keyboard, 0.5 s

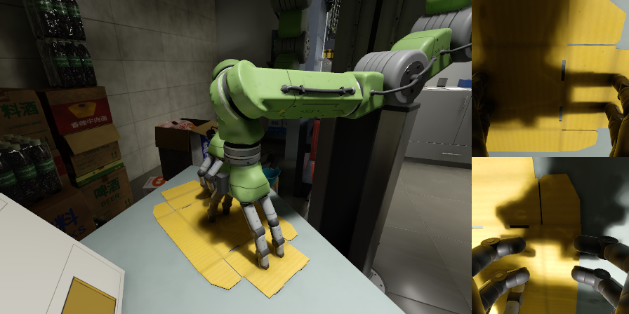R -29 283 475, -8 99 -7, 77 11 63, 45, tips 18 -31 130, 18 30 131, -18 30 131, -18 -31 131. L 6 291 332, -1 100 -1, 64 0 -77, 126, tips 19 75 146, 18 -75 146, -18 -74 146, -18 74 146. Base. Camera 304, -1 38 92, 100 2 0

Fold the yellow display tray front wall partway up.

R> d10 f21 w8 index 0 4 1 middle 0 4 1 L> x7 thumb -1 -1 1 index 0 1 1
